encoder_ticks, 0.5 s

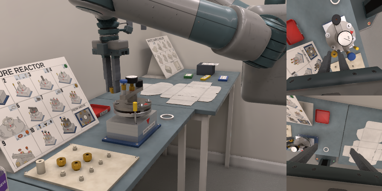R joints 122 25 -95 87 -62 100 -116, 591 -110 368, 0 0 -100, 0 -100 0, 128. L joints 115 42 -108 114 -73 81 143, 537 202 176, -2 -1 -100, -97 25 2, 24. Torso joints 630. Base. Camera 42 1028 414, 40 -88 -27, -91 -41 -2
3434,2332,970,3040,1347,3186,723,128,3351,2528,815,3343,1222,2973,3676,24,630,0,0,2048

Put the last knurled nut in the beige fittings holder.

3434,2332,969,3039,1347,3186,722,128,3203,2695,978,3313,1121,3103,2891,0,630,0,0,2048
